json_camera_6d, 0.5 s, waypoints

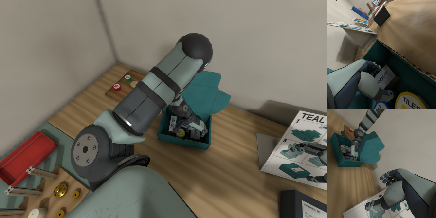R 402 156 385, -5 35 94, -20 -92 33, 66, tips 12 0 105, 18 79 106, 3 78 105, -11 79 103. L 160 124 684, 1 59 81, -97 -18 14, 54, tips 12 -6 104, 18 -72 105, 3 -74 105, -11 -73 102. Base. Head 48 54. Camera 648, 0 -58 -81
{"right": {"position": [0.402, 0.156, 0.385], "rotation": [-0.978, 0.173, -0.113, -0.201, -0.921, 0.333], "gripper": 0.066, "thumb": [0.012, 0.000, 0.105], "index": [0.018, 0.079, 0.106], "middle": [0.003, 0.078, 0.105], "ring": [-0.011, 0.079, 0.103]}, "left": {"position": [0.160, 0.124, 0.684], "rotation": [-0.227, 0.787, -0.574, -0.974, -0.179, 0.139], "gripper": 0.054, "thumb": [0.012, -0.006, 0.104], "index": [0.018, -0.072, 0.105], "middle": [0.003, -0.074, 0.105], "ring": [-0.011, -0.073, 0.102]}, "base": [0.000, 0.000, 0.000], "head": [0.832, 0.951]}

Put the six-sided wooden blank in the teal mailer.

{"right": {"position": [0.402, 0.156, 0.384], "rotation": [-0.978, 0.173, -0.113, -0.201, -0.921, 0.332], "gripper": 0.066, "thumb": [0.013, 0.000, 0.105], "index": [0.018, 0.079, 0.106], "middle": [0.003, 0.078, 0.105], "ring": [-0.011, 0.079, 0.103]}, "left": {"position": [0.154, 0.073, 0.614], "rotation": [-0.209, 0.790, -0.576, -0.978, -0.164, 0.130], "gripper": 0.053, "thumb": [0.013, -0.007, 0.104], "index": [0.018, -0.072, 0.105], "middle": [0.003, -0.072, 0.105], "ring": [-0.011, -0.073, 0.102]}, "base": [0.000, 0.000, 0.000], "head": [0.831, 0.951]}
